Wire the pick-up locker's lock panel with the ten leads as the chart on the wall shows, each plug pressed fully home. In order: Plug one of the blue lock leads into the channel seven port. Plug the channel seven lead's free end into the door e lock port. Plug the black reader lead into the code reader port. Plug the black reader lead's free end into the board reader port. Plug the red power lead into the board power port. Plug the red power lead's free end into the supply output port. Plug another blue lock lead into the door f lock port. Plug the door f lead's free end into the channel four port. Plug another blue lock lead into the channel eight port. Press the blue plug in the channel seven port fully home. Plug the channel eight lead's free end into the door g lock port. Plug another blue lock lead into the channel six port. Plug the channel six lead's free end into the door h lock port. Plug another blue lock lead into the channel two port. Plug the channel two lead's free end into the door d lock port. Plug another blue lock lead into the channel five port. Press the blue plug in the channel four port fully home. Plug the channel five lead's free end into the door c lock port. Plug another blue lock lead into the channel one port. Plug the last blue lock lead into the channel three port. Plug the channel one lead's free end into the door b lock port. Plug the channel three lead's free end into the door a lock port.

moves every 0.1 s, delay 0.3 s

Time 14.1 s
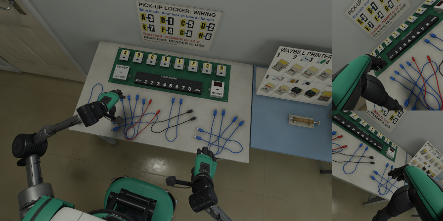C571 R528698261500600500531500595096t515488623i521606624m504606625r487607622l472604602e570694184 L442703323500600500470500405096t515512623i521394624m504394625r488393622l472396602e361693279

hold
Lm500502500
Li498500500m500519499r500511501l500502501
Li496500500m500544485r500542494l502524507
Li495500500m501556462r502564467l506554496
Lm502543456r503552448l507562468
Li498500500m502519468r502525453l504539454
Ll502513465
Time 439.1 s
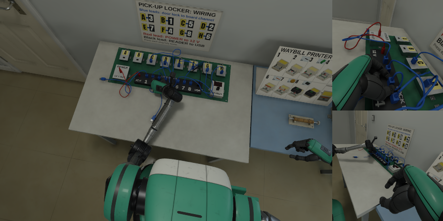C571 R632712274444583497456473585012t515528624i515566626m506544574r490540566l479539560e630691186 L487754387509567574600497491009t514469624i516435626m506455564r490457557l478458552e465745280

Lm500500505r500500502l500500502
L501498499r500500502
L500492495t501505501m500500502r500500502
L499484489r500500502l501500502
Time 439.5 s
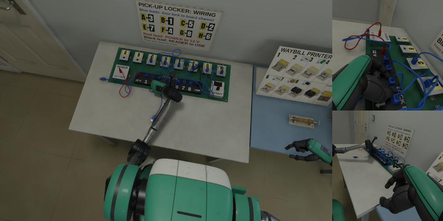C571 R632712274444583497455473585012t515528624i515566626m506544574r490540566l479539560e630691186 L486754387509567574600497491012t514472624i515433626m506457571r490460562l478460555e465745280

L498473484r500500502
L497463482t500499500r500500502e497500501
L497454485t500497500l500501501e500495508
L498449489t500496500e503490513
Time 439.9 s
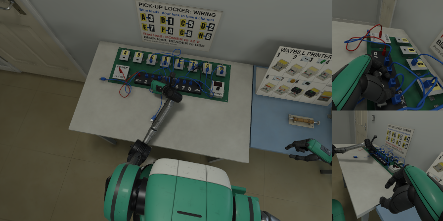C571 R632712274444583497456473585012t515528624i515566626m506544574r490540566l479539560e630691186 L487749384509567574599497491015t515476625i515434626m506457574r490460564l478460558e464746279

L499452492e506488514
L499458493e506488514
L499469494e505490511
L499477496e503492509
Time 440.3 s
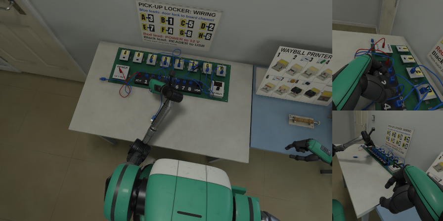C571 R632712274444583497456473585012t515528624i515566626m506544574r490540566l479539560e630691186 L486730378509567574600497491013t515473625i515434626m506457574r490460566l478461559e465743283

L499488498
L500495500
hold
L500500500
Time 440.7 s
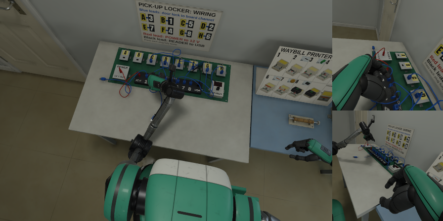C571 R632712274444583497456473585012t515528624i515566626m506544574r490540566l479539560e630691186 L485719376509567574600497491012t516472625i515434626m506457574r490460566l478461559e466740286

hold
hold
B501504499
B505514497
B510528494
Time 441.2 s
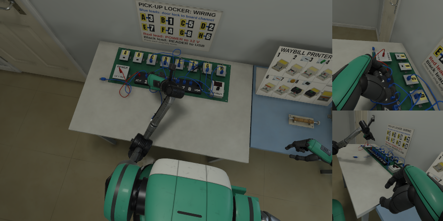C571 R632712274444583497456473585012t515528624i515566626m506544574r490540566l479539560e630691186 L485718376509567574600497491012t516472625i515434626m506457574r490460566l478461559e466740286

L495502503499500499500 B515542492
B518552490
L496501502 B519556489
B519554489
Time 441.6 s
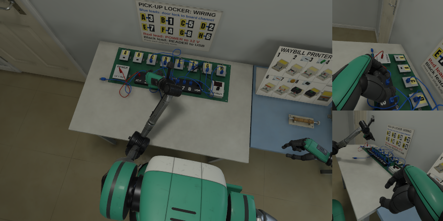C571 R625712277443582498457472586012t515528624i515566626m506544574r490540566l479539560e620691190 L479718381510567574599497489012t516472625i515434626m506457574r490460566l478461559e458739292

B517548490
B513538492
B508524495
hold
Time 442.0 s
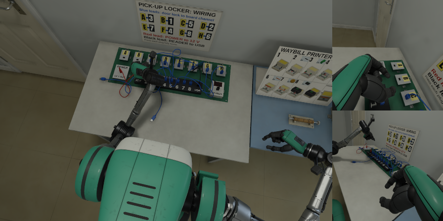C571 R605712286444583500459473587012t515528624i515566626m506544574r490540566l479539560e599691198 L463718394513567573599496486012t516472625i515434626m506457574r490460566l478461559e440739305

hold
hold
hold
hold
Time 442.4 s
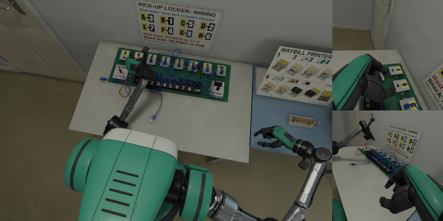C571 R600712288444583500460473588012t515528624i515566626m506544574r490540566l479539560e594691200 L459718398513567573599496485012t516472625i515434626m506457574r490460566l478461559e436739309

hold
hold
hold
hold
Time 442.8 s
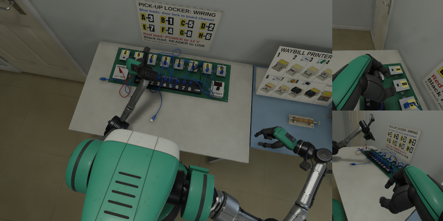C571 R600712288444583500460473588012t515528624i515566626m506544574r490540566l479539560e594691200 L459718398513567573599496486012t516472625i515434626m506457574r490460566l478461559e435739309

hold
L489494495t499501500i500499500
L479487489t499504500i500497500
L468480484
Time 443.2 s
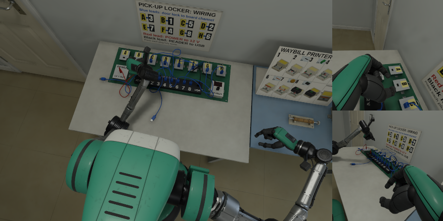C571 R600712288444583500460473588012t515528624i515566626m506544574r490540566l479539560e594691200 L459718397513567573599496486012t516472625i515434626m506457574r490460566l478461559e436739309

L461475481t500503500
L454471478
L451470476e487501500
L451470476e500501498
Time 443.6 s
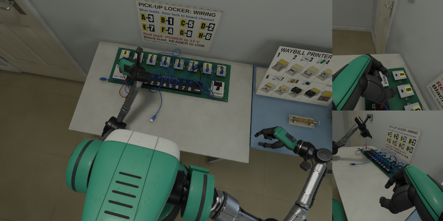C571 R600712288444583500460473588012t515528624i515566626m506544574r490540566l479539560e594691200 L448711391513567573599496485017t515476625i515431626m506457574r490460566l478461559e430741308

L455471477e511500499
L461475480e514497501
L467479483e513495504
L474484487e511494505
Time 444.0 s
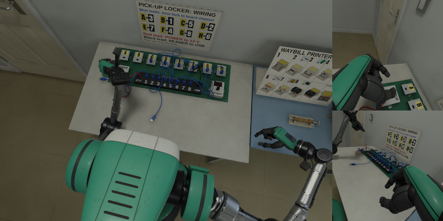C571 R600712288444583500460473588012t515528624i515566626m506544574r490540566l479539560e594691200 L430700383514567573599496485017t515476625i515431626m506457574r490460566l478461559e427741308

L481489491e508495504
L490493495500500500500
L497497498
hold
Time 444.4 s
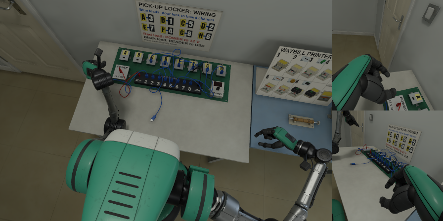C571 R600712288444583500460473588012t515528624i515566626m506544574r490540566l479539560e594691200 L418692376513567573599497485017t515476625i515431626m506457574r490460566l478461559e432740309

hold
hold
L499499500500499500500
L499498501501498499500
L499496501503498499500
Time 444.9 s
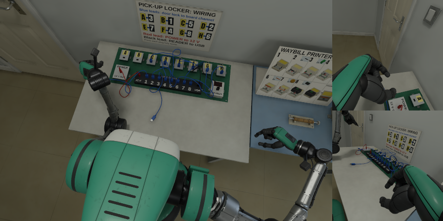C571 R600712288444583500460473588012t515528624i515566626m506544574r490540566l479539560e594691200 L416691375513567573599496485017t515476625i515431626m506457574r490460566l478461559e433739310

L499495501504497498500e497500500
L499494502505496498500e495500501
L499493503506495497500e495500502
L499491503507495497500e495500502
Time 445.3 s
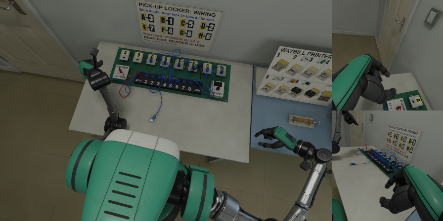C571 R600712288444583500460473588012t515528624i515566626m506544574r490540566l479539560e594691200 L416690375512565575599495488017t515476625i515431626m506457574r490460566l478461559e433739310

L499489503509494496500e494499502
L498488503510493496500e494499502
L498487502511493495500e493499502
L498486503512492495500e492499503
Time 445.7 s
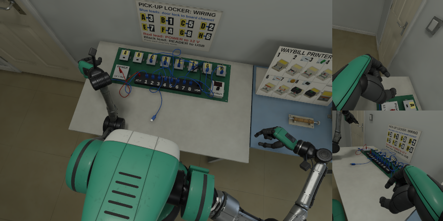C571 R600712288444583500460473588012t515528624i515566626m506544574r490540566l479539560e594691200 L415686377509558581600493494017t515476625i515431626m506457574r490460566l478461559e431739311

L498484503514492494500e492499503
L499484503515492493500e491499503
L499482502516492493500e490498503
L499482502518492492500e489498503
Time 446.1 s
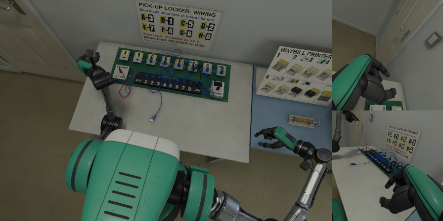C571 R600712288444583500460473588012t515528624i515566626m506544574r490540566l479539560e594691200 L414681378503543590599486503017t515476625i515431626m506457574r490460566l478461559e428738312

L500481502519492492500e489498503
L500481501520492491500e488497503
L501479500521493491500e488496503
L501480499522494490500e487497503
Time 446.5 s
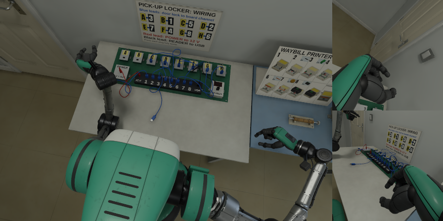C571 R600712288444583500460473588012t515528624i515566626m506544574r490540566l479539560e594691200 L414671380495517598596472510017t515476625i515431626m506457574r490460566l478461559e423737313

L502479499524495489500e486496503
L502480498525496489500e485496503
L503480498526497489500e485495503
L504482497526498488500e485495503
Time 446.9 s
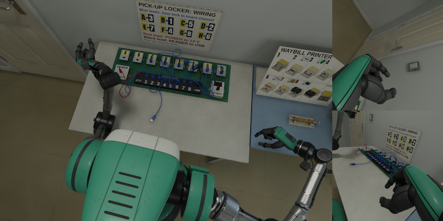C571 R600712288444583500460473588012t515528624i515566626m506544574r490540566l479539560e594691200 L414662380486487598590456507017t515476625i515431626m506457574r490460566l478461559e418735315

L505482496527500487500e484494502
L505483496527501487500e483494502
L506485495528503487500e483494501
L507487495529505487500e482494501
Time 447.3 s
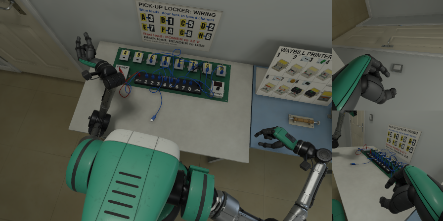C571 R600712288444583500460473588012t515528624i515566626m506544574r490540566l479539560e594691200 L416653378478455587581443490017t515476625i515431626m506457574r490460566l478461559e412733316

L507488495529506486500e482493501
L506490495528508485500e482492501
L506492494528510485500e482492499
L505495493528512485500e481493499
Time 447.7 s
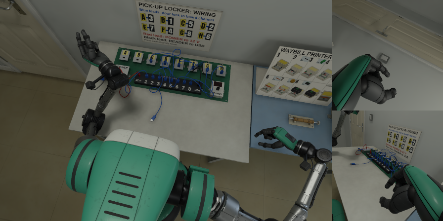C571 R600712288444583500460473588012t515528624i515566626m506544574r490540566l479539560e594691200 L418646375472428564568438461017t515476625i515431626m506457574r490460566l478461559e405730317

L505496493528513484500e481492499
L504499493527515483500e481492498
L503500492526517482500e481491497
L502502491526518481500e481491496
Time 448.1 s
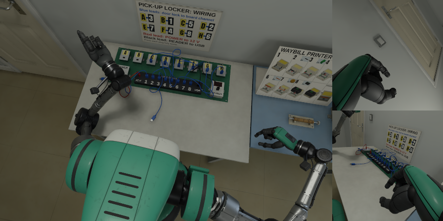C571 R600712288444583500460473588012t515528624i515566626m506544574r490540566l479539560e594691200 L420643372463415537547448428017t515476625i515431626m506457574r490460566l478461559e398727317

L502503490525520480500e482491497
L501504490524521480500e482490496
L501506491524522480500e482491495
L501504492524523479500e482489494
